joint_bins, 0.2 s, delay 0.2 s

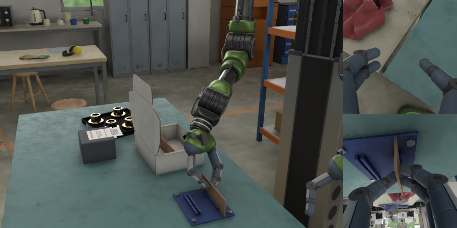R joints -30 4 74 -21 -30 -106, 528 76 46, 17 55 -82, -95 30 1, 0, tips 0 -8 144, 12 6 146, -12 6 146. L joints 43 -9 92 59 -82 32, 478 388 99, 69 9 -71, 16 -99 4, 62, tips 0 40 145, 12 -39 147, -12 -39 147. Torso joints 816. Base. Camera 1099 670 562, -56 -75 -36, -80 60 -1

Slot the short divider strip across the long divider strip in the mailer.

126 109 164 101 95 169 0 128 128 128 128 128 128 128 128 128 128 128 128 128 128 128 126 128 128 128 128 128 128 128 128 128 128 128 128 128
